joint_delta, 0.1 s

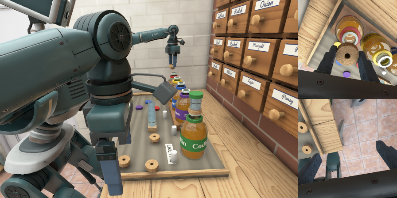R joints 118 80 -95 130 -72 104 -129, 310 -318 234, 0 0 -100, 0 -100 0, 110. L joints 117 56 -113 57 -78 98 -160, 518 499 250, 0 1 -100, 35 -94 -1, 42. Torso joints 336. Base. Camera 371 -546 443, -2 93 -38, 100 0 -5

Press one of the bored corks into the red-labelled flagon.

R500500500500500500500500 L484472504454502496482490 B500500500
